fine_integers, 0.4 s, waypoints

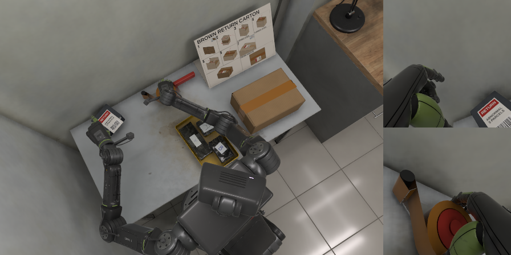R 636 -200 46, 0 0 -100, 89 -45 0, 96, tips 15 -6 124, 21 110 120, 4 111 122, -13 108 121, -28 107 101. L 637 146 249, 49 -4 -87, -87 7 -49, 72, tips 15 13 123, 15 -106 123, 6 -44 75, -10 -40 66, -21 -39 60. Base. Camera 34 51 1482, 25 -15 -96, -68 -73 -6
63647,-20014,4638,26787,16399,23,9600,1495,-563,12428,2081,10962,12047,385,11099,12234,-1286,10842,12145,-2800,10656,10081,63711,14599,24934,-18644,20126,-5377,7248,1484,1255,12288,1516,-10592,12336,616,-4393,7474,-967,-4035,6643,-2142,-3880,5976,0,0,0

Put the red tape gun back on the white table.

63666,-20011,4369,26731,16364,52,8608,1369,2251,12693,1983,9786,12379,525,9983,12352,-1144,9983,12345,-2799,10666,10078,63701,14597,24942,-18647,20130,-5367,7232,1467,1262,12305,1511,-10573,12342,615,-4392,7463,-949,-4035,6679,-2120,-3875,5951,-13,-8,-2
